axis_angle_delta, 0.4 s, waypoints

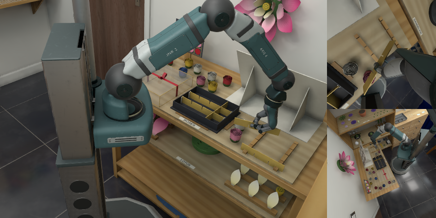R 557 40 107, -55 40 -73, 51 -54 -67, 0, tips 37 56 114, 21 47 121, 5 33 87. Base. Camera 38 -822 859, 15 79 -59, 99 -15 5

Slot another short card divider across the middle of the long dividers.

position: -3.2 5.8 0.1; rotation: 0.09 0.00 1.00 18.4; thumb: -0.6 -0.1 0.2; index: 0.0 0.1 0.0; middle: 0.0 0.1 0.1
base: 0.0 0.0 0.0
